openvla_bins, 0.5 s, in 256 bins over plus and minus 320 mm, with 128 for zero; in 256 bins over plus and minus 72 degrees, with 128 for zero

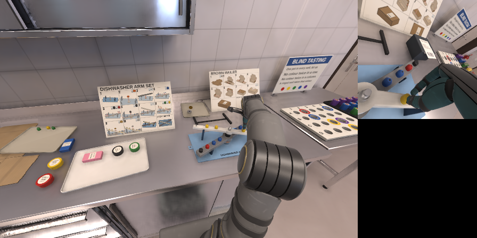R 341 41 671, 0 80 60, 70 -43 57, 0, tips 13 32 105, 13 48 105, 5 36 62. Base. Camera 564, 0 -80 -61

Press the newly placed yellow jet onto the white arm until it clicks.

128 131 131 128 128 128 1 128 130 127 129 126 127 128 128 126 128 128 128
